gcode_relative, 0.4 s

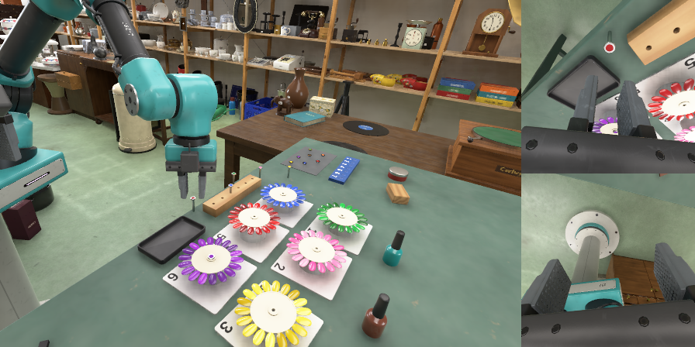R 503 -254 223, 0 0 -100, 0 -100 0, 94. L 686 -8 79, 4 -12 -99, 96 27 0, 25. Camera 890 -495 401, -12 88 -47, 98 17 7

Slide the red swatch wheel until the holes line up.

T2 G91 G1 X-10.6 Y18.6 Z-9.0 A-0.7 B-0.3 C2.7 S24.7
